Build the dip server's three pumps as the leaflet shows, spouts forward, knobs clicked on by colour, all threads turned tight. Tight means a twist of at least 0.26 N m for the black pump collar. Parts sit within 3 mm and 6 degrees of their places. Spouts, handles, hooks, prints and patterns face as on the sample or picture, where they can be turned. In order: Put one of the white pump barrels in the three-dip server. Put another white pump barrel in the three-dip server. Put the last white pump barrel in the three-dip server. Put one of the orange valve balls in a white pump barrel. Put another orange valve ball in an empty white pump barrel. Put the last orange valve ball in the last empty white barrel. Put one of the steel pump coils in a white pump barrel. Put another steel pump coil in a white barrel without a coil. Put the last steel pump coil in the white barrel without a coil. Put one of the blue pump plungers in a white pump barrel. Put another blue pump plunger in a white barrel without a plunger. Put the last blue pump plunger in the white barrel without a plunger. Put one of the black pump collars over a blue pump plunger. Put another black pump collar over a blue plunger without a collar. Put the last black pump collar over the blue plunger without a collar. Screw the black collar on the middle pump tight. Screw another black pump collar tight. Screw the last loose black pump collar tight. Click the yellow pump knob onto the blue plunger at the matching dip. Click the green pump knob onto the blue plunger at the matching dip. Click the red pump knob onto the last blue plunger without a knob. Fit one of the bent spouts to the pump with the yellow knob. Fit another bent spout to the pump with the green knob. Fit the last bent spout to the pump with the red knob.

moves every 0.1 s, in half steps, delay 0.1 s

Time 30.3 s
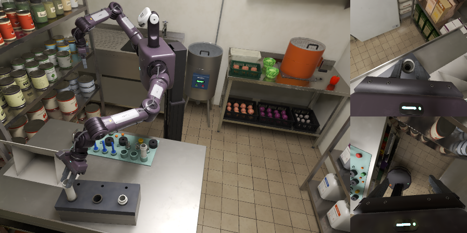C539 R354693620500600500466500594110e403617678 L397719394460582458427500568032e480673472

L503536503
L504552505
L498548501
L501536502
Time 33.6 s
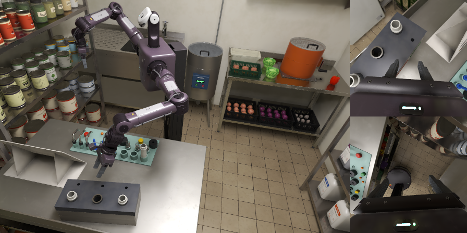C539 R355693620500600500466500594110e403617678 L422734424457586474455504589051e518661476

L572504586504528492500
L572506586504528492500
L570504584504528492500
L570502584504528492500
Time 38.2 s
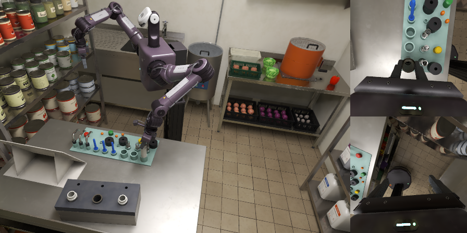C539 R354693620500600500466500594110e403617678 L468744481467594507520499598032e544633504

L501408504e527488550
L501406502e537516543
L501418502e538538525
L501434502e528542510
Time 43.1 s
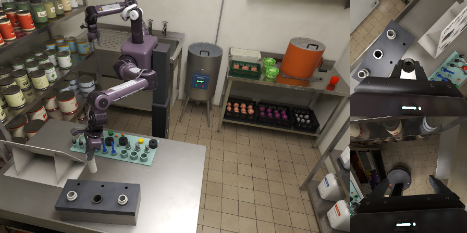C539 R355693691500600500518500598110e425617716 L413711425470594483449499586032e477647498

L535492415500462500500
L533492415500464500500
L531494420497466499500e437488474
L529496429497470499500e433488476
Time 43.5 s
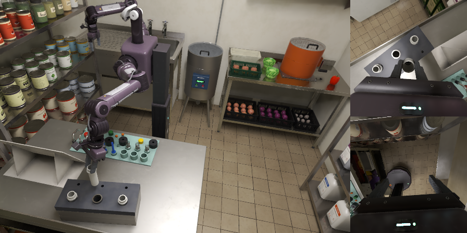C539 R355693691500600500518500598110e425617716 L421710405476594476427499569032e466646492

L525498441498476501500
L519502456498482501500
L515508474500488500500
L509510489500494500500
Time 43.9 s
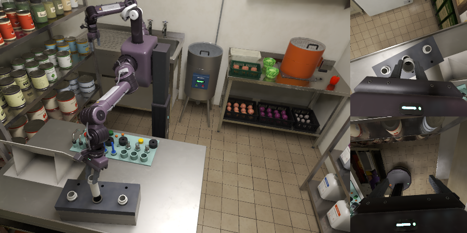C539 R354693691500600500518500598110e425617716 L425711393481594472417500556032e453646487

L505506496
hold
hold
hold
L501498502500498500500
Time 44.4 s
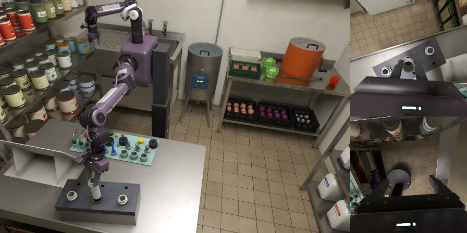C539 R355693691500600500518500598110e425617716 L426712392481594471416500554032e450647486

hold
hold
L503498503
hold
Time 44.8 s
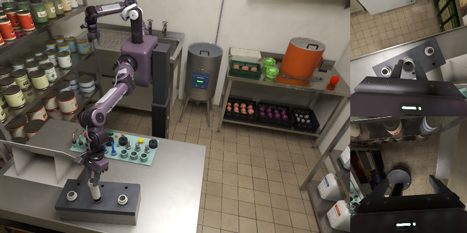C539 R354693691500600500518500598110e425617716 L426712392482594471416500554032e450648486

hold
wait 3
L501498504
hold
hold
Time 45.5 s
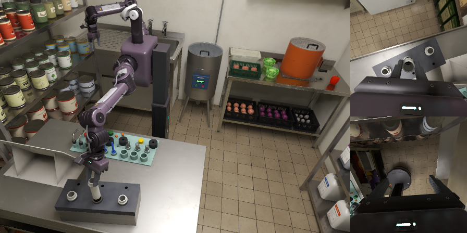C539 R355693691500600500518500598110e425617716 L426712392482594471416500554032e450648486

hold
L503504503497500499500
L501510504
L501514504
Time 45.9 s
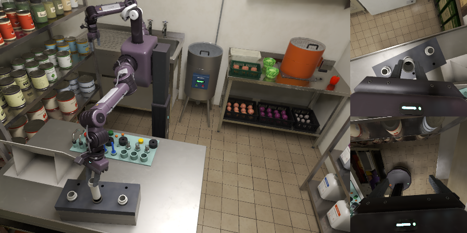C539 R354693691500600500518500598110e425617716 L426713392482594471416501553032e451648487

L503514501
L503516501
L503520503
L503528503
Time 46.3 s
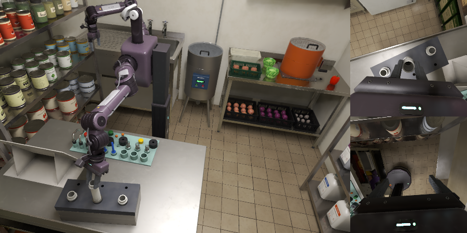C539 R355693691500600500518500598110e425617716 L426717392482594470416501554032e453650486

L503534503
L501536502
L501536504
L501552504
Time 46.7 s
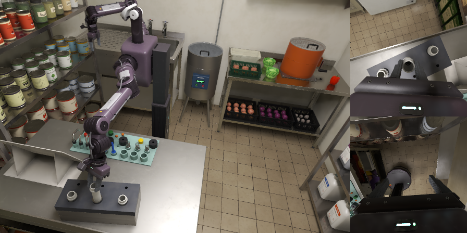C539 R355693692500600500518500598110e425617716 L426722392481593469415500553032e454653486

L501570502
L497588499
L498516482502500499500
L499494484
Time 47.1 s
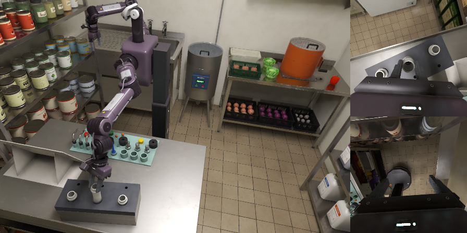C539 R355694692500600500518500598110e425617716 L426726393481593469415500553032e455655486

hold
hold
hold
L505494503496500501500
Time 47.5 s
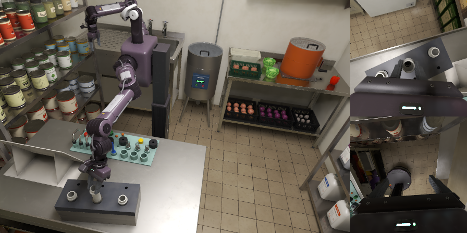C539 R355693692500600500519500598110e425617716 L426724391479592467415499553032e456654487

L503496503
L504494505496500501500
L502492508
L504492507496500501500
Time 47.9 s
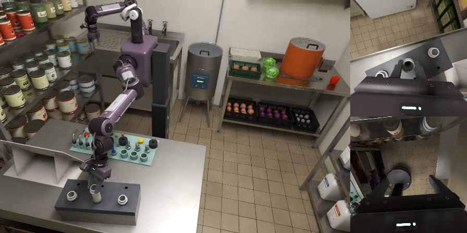C539 R354693691500600500518500598110e425617716 L426723391478591465415500553032e460654488

hold
hold
hold
hold
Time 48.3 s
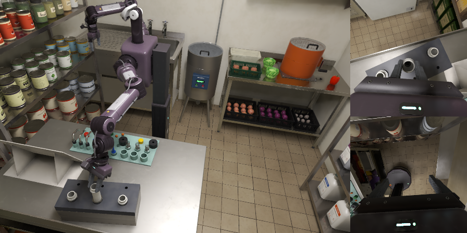C539 R355693691500600500518500598110e425617716 L426723392477590464415500553032e463654489

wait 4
R503500501
L504496501
hold
hold
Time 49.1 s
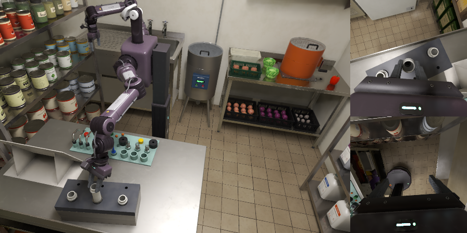C539 R354693691500600500518500598110e425617716 L426723392477591464415500553032e462654489

L503498503499500498500
hold
L503502501
L503504501
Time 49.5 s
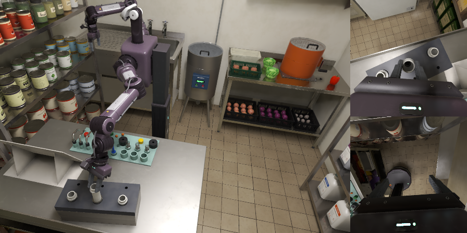C539 R354693691500600500518500598110e425617716 L426723392478591464415500553032e462654489

L503510501
L503514501
L503518501
L503518503
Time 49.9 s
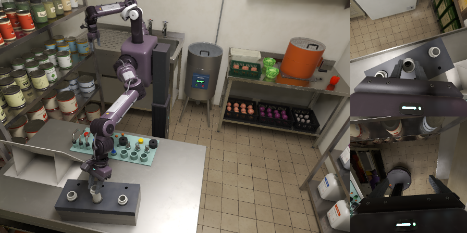C539 R355693691500600500518500598110e425617716 L426726392478591464415500553032e462655488

L503510503
hold
hold
L503510501
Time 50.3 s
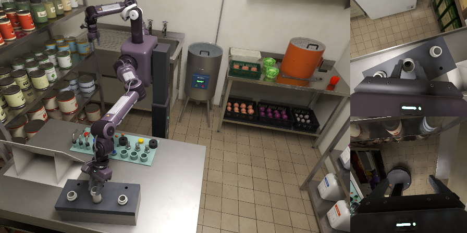C539 R355693691500600500518500598110e425617716 L426728392478591464415500553032e462657488

L503520501502500499500
L503524501
L503526503
L503526503
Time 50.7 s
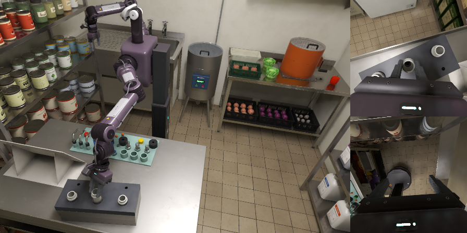C539 R354693691500600500518500598110e425617716 L426733392478591465415500553032e461659488

L503524503
L503524503
L503522501
L503518501
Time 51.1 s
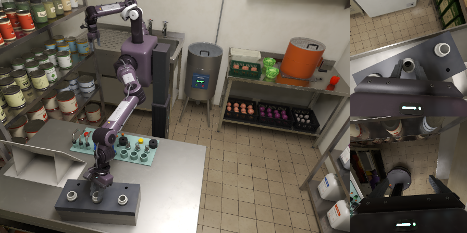C539 R355693691500600500518500598110e425617716 L426739392478591465415500553032e462662488

L503512503
L503506503
hold
hold
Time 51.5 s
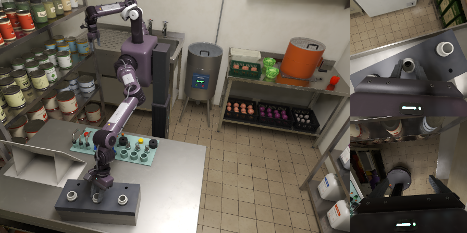C539 R355693691500600500518500598110e425617716 L426741392478591465415500553032e461663487

hold
L503502501500500500515
hold
hold
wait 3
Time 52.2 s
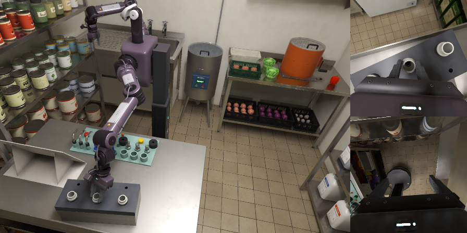C539 R355693691500600500518500598110e425617716 L427741391479591464415501553044e461663487

L497494505
L497482505
L501464502
L503448503
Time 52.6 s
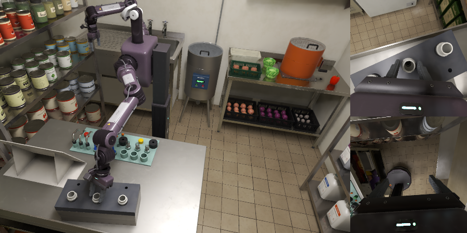C539 R354693691500600500518500598110e425617716 L426740392478591465415500553047e461662487

L503450503
L503464501
L503480501
hold
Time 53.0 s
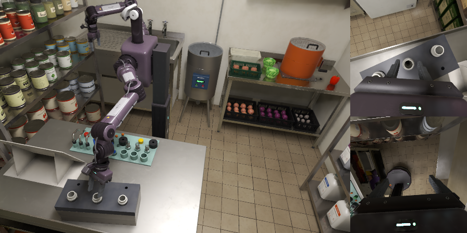C539 R355693691500600500518500598110e425617716 L426730392478591465415500553047e462658488

hold
L501498502
hold
B497500498
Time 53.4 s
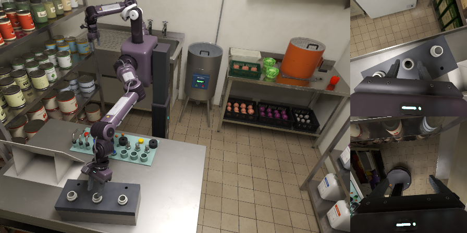C539 R354693691500600500518500598110e425617716 L426730392478591465415500553047e462658488

L503498501 B489499494
B477498488
B465496481
B455495475
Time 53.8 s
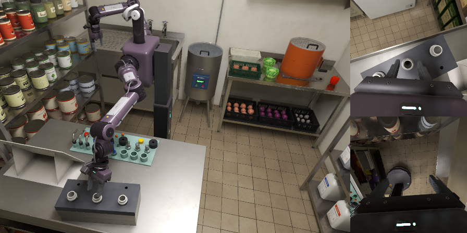C539 R362694693501600500521500598110e432617716 L426730392478591465417501555047e464658487

B447495471
B441495468
B438495465
B437495464
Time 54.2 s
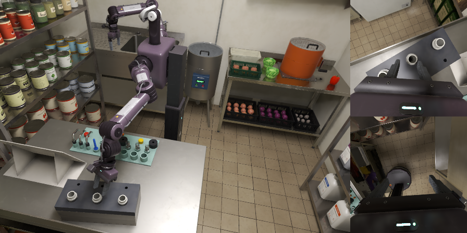C539 R396693700500600500530500595110e465617716 L432729394474591467422500563047e476658485

B438495465
B441494467
B446495470
B454496475
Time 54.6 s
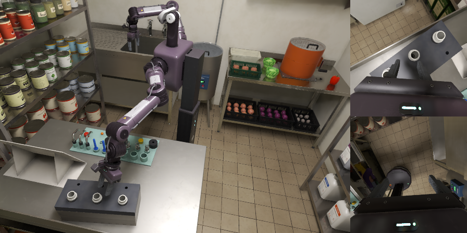C539 R433693703500600500540500592110e503617712 L436730395471591470429500571047e490658481

B464496480
B474497486
B486499492
hold
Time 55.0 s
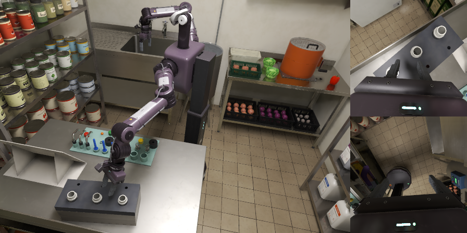C539 R453693702500600500545500589110e526617707 L439730395469591472433500574047e498658478

hold
hold
hold
hold
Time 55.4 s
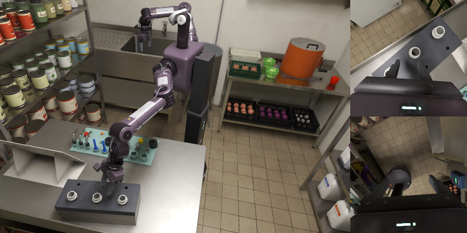C539 R452694703500600500545500589110e527617707 L437730396470591472433501575047e499658478

hold
hold
hold
hold
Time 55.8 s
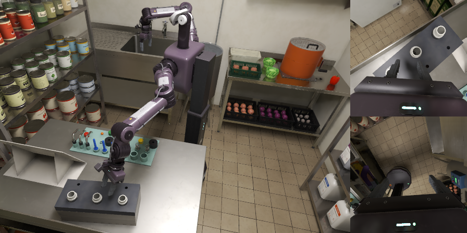C539 R453693703500600500545500589110e528617707 L438730395469591472433500574047e499658478

L503500516500500500490
L507504534500502500500
L511510558500504500500
L510516581500506500500
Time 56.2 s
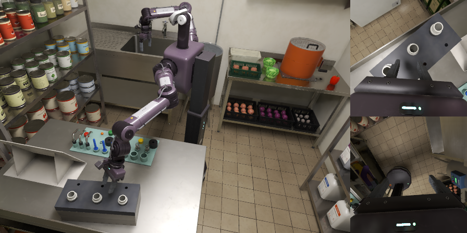C539 R453693703500600500545500589110e528617707 L438731400469591472434501575040e503658478

L507518599502506499500
L505520604502508499500
L505522606501508497500
L504522602501508497500e544504517
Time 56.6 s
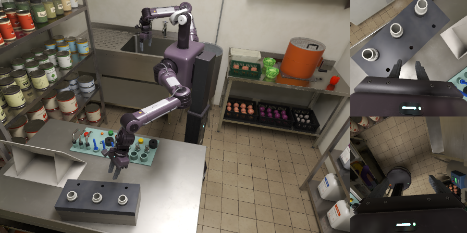C539 R453693703500600500545500589110e528617707 L439735422468591474438501578037e519660482

L503516579502506499500e520452515
L504512558502504499500e488392514
L504510551502504499500e470384516
L504510549502504499500e466408518
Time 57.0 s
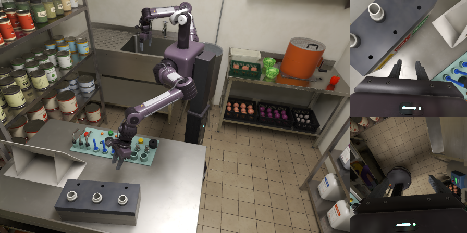C539 R453693703500600500545500589110e528617707 L439739438469592476441501581037e523649486

L504514562502506499500e464420520
L503520587502508499500e459426522
R504498501 L504522602502508499500e464444518
L501522605500508500500e470464512
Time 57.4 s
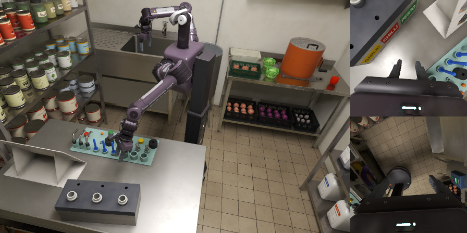C539 R453693703500600500545500589110e528617707 L439744457469592478445501584037e513628491

L499522606500508500500e478484503
L498524604502508499500
L496526602502508499500
L494526603502508499500
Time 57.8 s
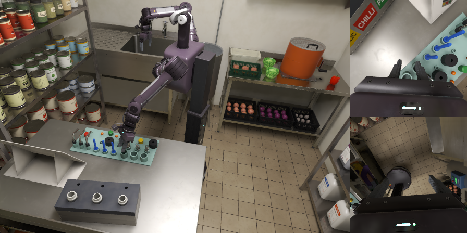C539 R453693703500600500545500589110e528617707 L438748477468593480449501586037e510626491

L491526602502510499500
L489528602501510497500
L485528602501508497500e439546469
L481530601502510499500e435560469
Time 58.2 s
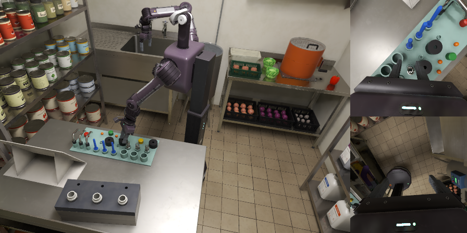C539 R453693703500600500545500589110e528617707 L435755500468593483456501590037e502631486

L479530597502510499500e424566472
L481530597501510497500
L482530586499508498500
L486530572500506500500
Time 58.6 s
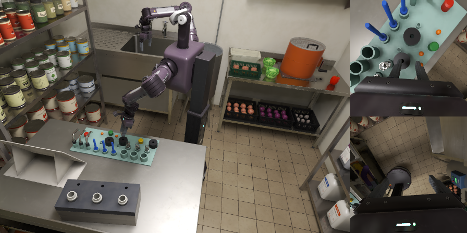C539 R453693703500600500545500589110e528617707 L430762521468594487462500593037e485644481

L491524549502504499500
L498518526
L503512510500502500500
hold
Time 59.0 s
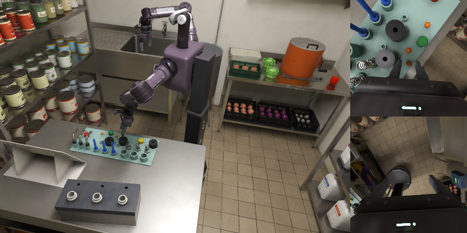C539 R453693703500600500545500589110e528617707 L428767531468594488465500593037e472655481

L502500499
hold
hold
hold
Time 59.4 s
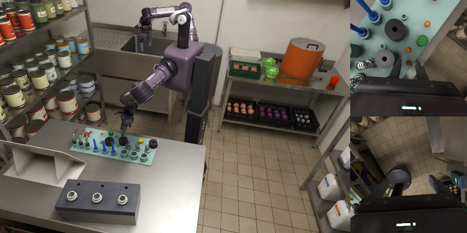C539 R453693703500600500545500589110e528617707 L428768531468594488465500594037e471655481

hold
L501508502
L499518503
L499524503
L500526500
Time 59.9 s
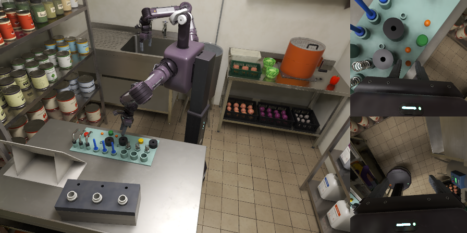C539 R453693703500600500545500589110e528617707 L428770531468594488465500594037e469656481

L503522501
L502516499
L504508499
hold
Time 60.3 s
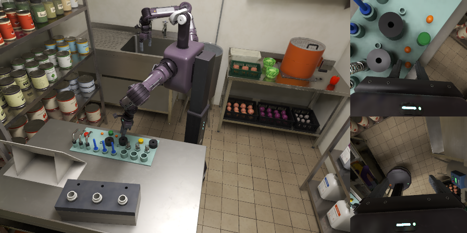C539 R453693703500600500545500589110e528617707 L427775531468594488465500594037e466659482

hold
L503498501500500500477
hold
hold
hold
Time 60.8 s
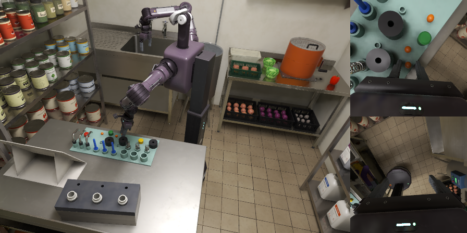C539 R453693703500600500545500589110e528617707 L427775531468594488465500594037e466659482

hold
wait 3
L502498499500500500495
L502496499
L502484499
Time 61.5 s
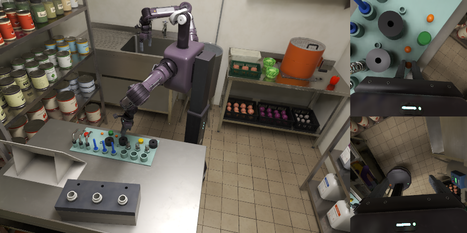C539 R453693703500600500545500589110e528617707 L427775531468594488465500594017e466659482

L503468497
L505448477500496500500
L510434455501490502500
L517438429500486500500e592438491
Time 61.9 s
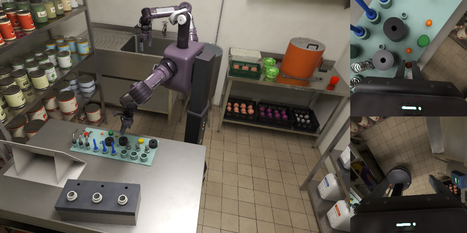C539 R453693703500600500545500589110e528617707 L427768529469594488464500593017e471654481

L519450410500482500500
L520462401500480500500
L521470398500480500500
L521476396500478500500
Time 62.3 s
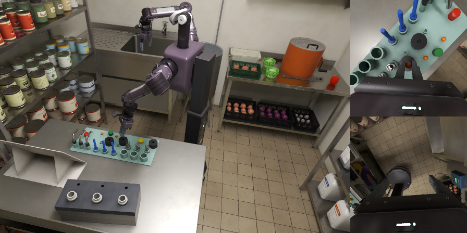C539 R453693703500600500545500589110e528617707 L431757510470594484452500588017e492640481

L520476394498478501500
L520476394498478501500
L520476394500478500500
L523476396500480500500e534490514
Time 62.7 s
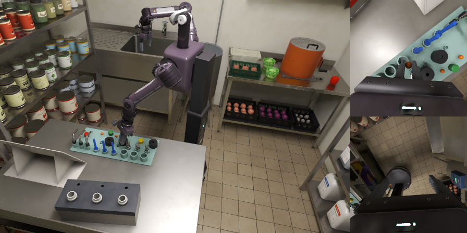C539 R453693703500600500545500589110e528617707 L436752487473594479438500579017e505632486

L523476396500480500500
L521476396500478500500
L523476396498478501500
L523476396498478501500
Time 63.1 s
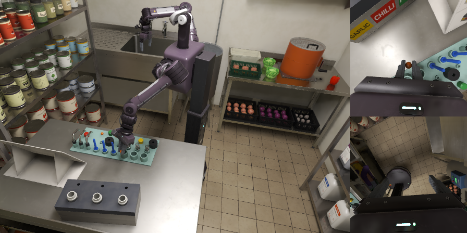C539 R453693703500600500545500589110e528617707 L440747464477594475426500568017e511630489

L521476396500478500500
L521476396500478500500
L521476398498480501500
L523476398498480501500
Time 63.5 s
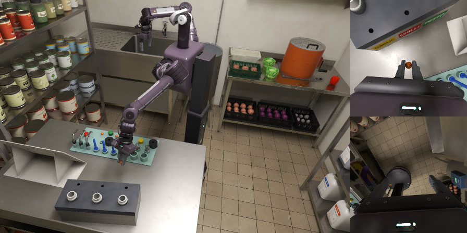C539 R453693703500600500545500589110e528617707 L445742441481594472416500554017e511630488

L523476398500478500500
L521476396500478500500
L521476396498478501500
L522476400498480501500
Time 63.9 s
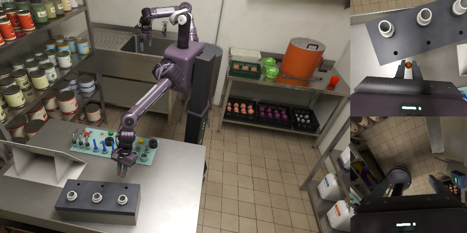C539 R453693703500600500545500589110e528617707 L449737418486594469408500540017e506634486

L520478407498482501500
L518484420497484499500
L515492436499486498500
L510500459500490500500
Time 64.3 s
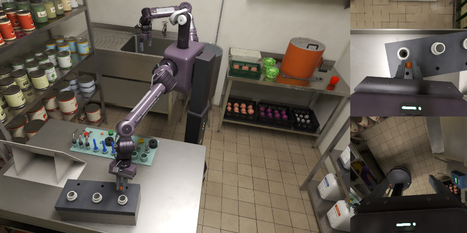C539 R453693703500600500545500589110e528617707 L454733397491594467404500527017e496640482

L506504479
L506504492498498501500
hold
hold
